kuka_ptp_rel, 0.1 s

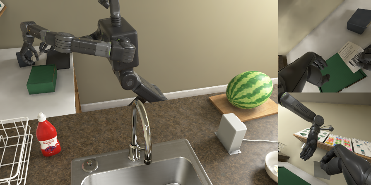R joints -2 56 -9 128 126 14 -65, 475 -224 1024, 80 46 -38, 42 3 91, 0, tips 15 40 124, 21 50 126, 4 53 124, -13 50 121, -27 48 109. L joints 107 -9 -97 51 95 -82 50, 533 -119 1018, -38 5 -93, -91 15 38, 23, tips 15 -27 124, 21 -66 125, 4 -66 125, -12 -66 121, -27 -69 109. Torso joints 271. Base. Camera 391 1363 1740, -30 -75 -59, -93 36 2

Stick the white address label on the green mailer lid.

R: PTP_REL {A1 1.34, A2 -0.07, A3 -2.08, A4 1.06, A5 1.89, A6 2.22, A7 -2.59}
R: GRIP(0.4)
L: PTP_REL {A1 -0.23, A2 -1.97, A3 0.36, A4 -3.95, A5 0.30, A6 -0.91, A7 -1.75}
L: GRIP(23.5)
